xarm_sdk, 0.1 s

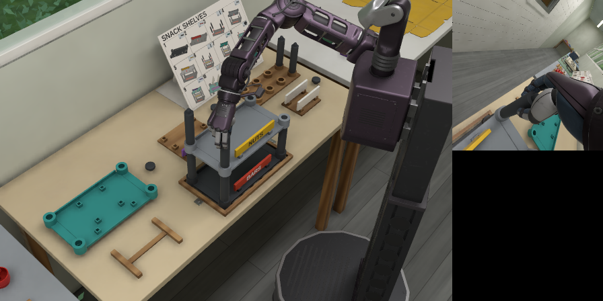R 412 220 284, -1 2 -100, 5 100 2, 20, tips 12 22 104, 20 54 105, 5 55 105, -9 36 47, -18 35 43. Base. Camera 29 1295 1405, 23 -66 -71, -94 -34 1
arm.set_servo_cartesian([411.5, 219.9, 283.6, 179.1, -0.3, 177.4])
arm.set_gripper_position(209)
arm.move_thumb(12.0, 22.2, 103.8)
arm.move_index(20.4, 54.3, 104.8)
arm.move_middle(5.5, 55.0, 105.0)
arm.move_ring(-8.9, 35.9, 47.0)
arm.move_little(-18.4, 34.7, 42.6)
base.move(0.0, 0.0, 0.0)

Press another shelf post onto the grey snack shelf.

arm.set_servo_cartesian([411.4, 218.7, 277.1, 179.8, -0.6, 177.6])
arm.set_gripper_position(53)
arm.move_thumb(15.4, 50.6, 92.7)
arm.move_index(18.4, 40.4, 100.8)
arm.move_middle(4.4, 39.1, 99.2)
arm.move_ring(-8.6, 35.8, 46.8)
arm.move_little(-18.1, 34.7, 42.5)
